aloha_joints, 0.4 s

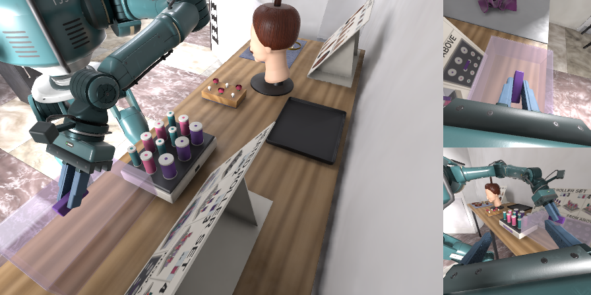R joints -2 35 20 119 -61 82 -69, 361 -214 216, 19 98 -9, 96 -17 21, 110. L joints 99 17 -104 86 -87 38 9, 552 -81 173, 32 -58 -74, -87 -49 0, 18. Torso joints 269. Base. Camera 897 31 550, -57 38 -73, 55 83 0
[1.727, 0.304, -1.821, 1.500, -1.514, 0.655, 0.163, 0.16, -0.042, 0.606, 0.353, 2.071, -1.061, 1.430, -1.197, 1.00, 0.269, 0.000, 0.000, 0.000]

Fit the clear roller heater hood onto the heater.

[1.854, 0.514, -1.789, 1.724, -1.447, 0.731, 0.163, 0.07, -0.043, 0.606, 0.354, 2.072, -1.061, 1.430, -1.198, 1.00, 0.269, 0.000, 0.000, 0.000]
